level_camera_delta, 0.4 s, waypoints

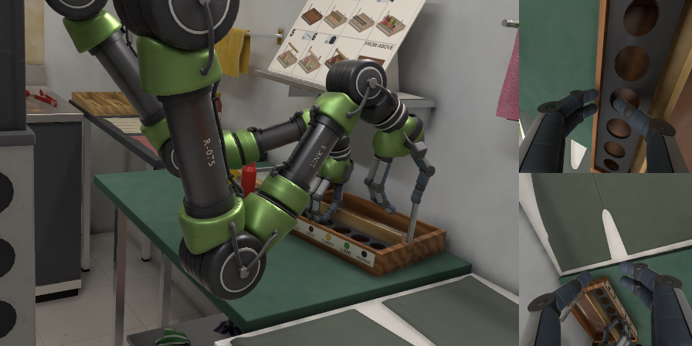R 281 306 949, 23 97 8, -92 24 -30, 39, tips 0 -28 145, 12 27 146, -12 27 146. L 188 464 1255, -22 94 -24, 70 33 63, 22, tips 0 20 145, 12 -19 146, -12 -19 146. Base. Camera 532, 3 28 96, 100 -10 0

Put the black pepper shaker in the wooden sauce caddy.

R500500500500500500501t500500500i500499500 L497487498503500498505t500503500i500497500m500497500 B500500500
